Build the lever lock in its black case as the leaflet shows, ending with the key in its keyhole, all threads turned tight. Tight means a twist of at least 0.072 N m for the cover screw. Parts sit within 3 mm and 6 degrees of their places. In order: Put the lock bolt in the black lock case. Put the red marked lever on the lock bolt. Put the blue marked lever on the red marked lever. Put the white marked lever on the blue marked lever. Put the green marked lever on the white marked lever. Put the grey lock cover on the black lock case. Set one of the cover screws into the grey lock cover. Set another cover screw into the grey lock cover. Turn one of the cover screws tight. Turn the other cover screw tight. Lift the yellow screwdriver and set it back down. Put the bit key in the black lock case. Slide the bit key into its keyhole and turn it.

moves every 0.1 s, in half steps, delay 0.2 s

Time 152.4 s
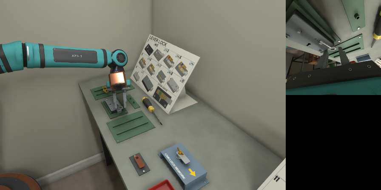C535 R470633416506582443599500511033

R497492505542488512500
R497494507555482518500
R495492507568478520500
R493492509578476525500
R493492509585474526500
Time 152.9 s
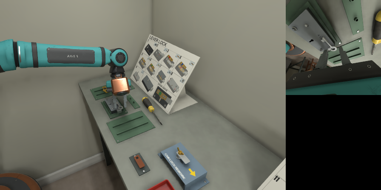C535 R469633417502594466598504519036

R495492509587474528500
R497492508585476526500
R499492508574478524500
R499494506563482519500
R497496505551486515500
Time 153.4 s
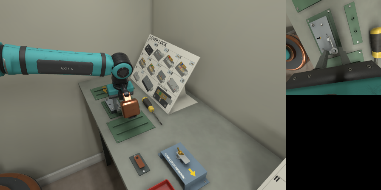C535 R469633419488598515593506537036

R496498503538490511500
R496498501523494507500
hold
hold
hold
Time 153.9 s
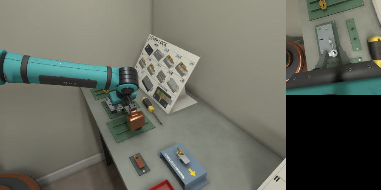C535 R469632420476585546588500547036

hold
R498504498
R498510498500498500500
R498512498
hold
hold
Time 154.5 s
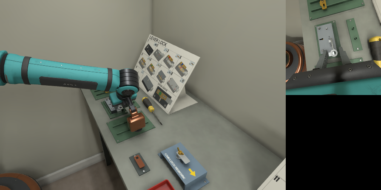C535 R469634420475585547588500548036

hold
R498498498500500500464
hold
hold
hold
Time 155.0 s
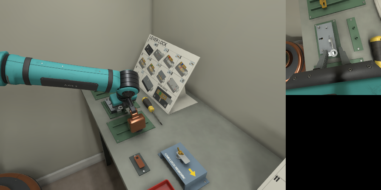C535 R469634420475585546588500548025

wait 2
R498488500
R498480500
R494476503493500495500
R490478503485502492500
R487480506474502486500
R485480506465502483500
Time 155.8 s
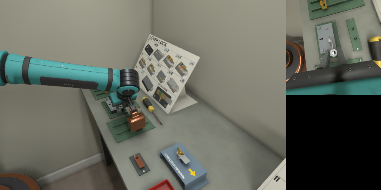C535 R469633420475585546588500548023

R483478509454502478500
R479476511446502474500
R478470513435504467500
R474468514426504462500
R472468514419504459500
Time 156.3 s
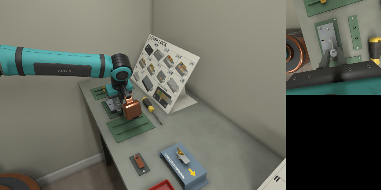C535 R466629421485596524588502547023

R470470515415504458500
R470474515413504456500
R472478514415506456500
R474484514421504459500
R476490514428504464500
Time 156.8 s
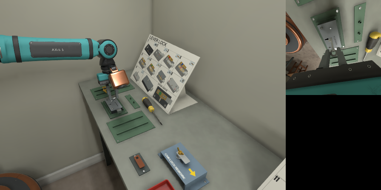C535 R461624424511595470590503543023

R479494511439504470500
R481498509450504477500
R484500504459504482500
R486500504467502485500
hold
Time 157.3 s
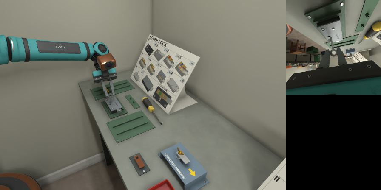C535 R457622427528566430592501539023

R494498501
hold
hold
hold
hold
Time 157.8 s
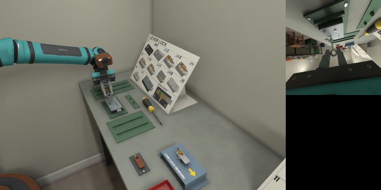C535 R456623427532553422593501538023

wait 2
R498500500498500498500
R498504500
R496508501
R498510498
R498512498
hold
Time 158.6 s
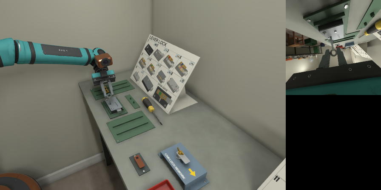C535 R456624427532552421593501538023

hold
hold
hold
R496502499
R496508501
R496512501
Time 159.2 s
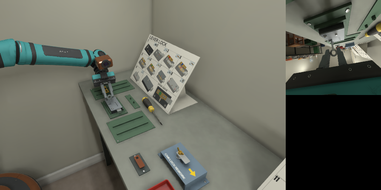C535 R456626427532552421593501538023

R498512500
R498510498
R498506498
hold
R498500498
